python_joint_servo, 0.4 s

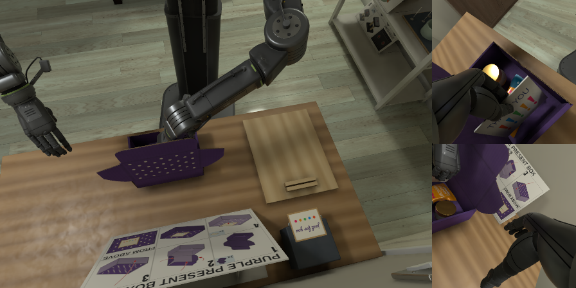R joints 104 68 -119 101 94 -37 -2, 541 -298 1013, 0 0 -100, 84 55 0, 81, tips 13 -10 103, 18 89 104, 3 90 105, -11 90 102, -24 88 86. L joints 81 13 -105 72 99 -58 -28, 511 -11 900, -10 33 -94, -8 94 34, 0, tips 13 -34 104, 18 -45 105, 4 -44 104, -10 -42 102, -22 -42 91. Torso joints 789. Base. Camera 839 91 1636, -41 1 -91, -2 100 2
right.servo_j([1.823, 1.182, -2.070, 1.769, 1.635, -0.644, -0.038])
right.gripper.move(0.081)
right.move_thumb(0.013, -0.010, 0.103)
right.move_index(0.018, 0.089, 0.104)
right.move_middle(0.003, 0.090, 0.105)
right.move_ring(-0.011, 0.090, 0.102)
right.move_little(-0.024, 0.088, 0.086)
left.servo_j([1.415, 0.220, -1.830, 1.253, 1.720, -1.006, -0.482])
left.gripper.move(0.000)
left.move_thumb(0.013, -0.034, 0.104)
left.move_index(0.018, -0.045, 0.105)
left.move_middle(0.004, -0.044, 0.104)
left.move_ring(-0.010, -0.042, 0.102)
left.move_little(-0.022, -0.042, 0.091)
torso.move(0.789)
base.move(0.000, 0.000, 0.000)

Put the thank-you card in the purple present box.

right.servo_j([1.824, 1.182, -2.070, 1.770, 1.635, -0.644, -0.037])
left.servo_j([1.385, 0.211, -1.835, 1.230, 1.702, -0.984, -0.493])
left.move_thumb(0.013, -0.033, 0.104)
left.move_index(0.018, -0.046, 0.105)
left.move_middle(0.004, -0.046, 0.105)
left.move_ring(-0.011, -0.044, 0.103)
left.move_little(-0.022, -0.044, 0.091)
